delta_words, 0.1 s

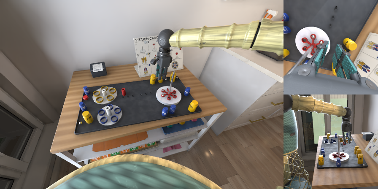R 125 435 602, 1 100 5, -25 -5 97, 25. Camera 1372, 0 71 70, 100 0 0

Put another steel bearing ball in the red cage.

R right 26 up 2 away 45 tipaway 1 cw 2 tipleft 1
